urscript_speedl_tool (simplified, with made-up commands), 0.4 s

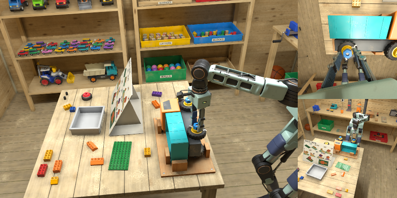R 181 810 943, 0 100 0, -34 0 94, 45. Base. Camera 1015, -3 57 82, 100 5 0

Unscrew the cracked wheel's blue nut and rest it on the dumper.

speedl(in_tool([0.000, 0.000, 0.001, 0.00, 0.00, 0.12]), a=5)
rq_move(246)
set_base([0.000, 0.000, 0.000])
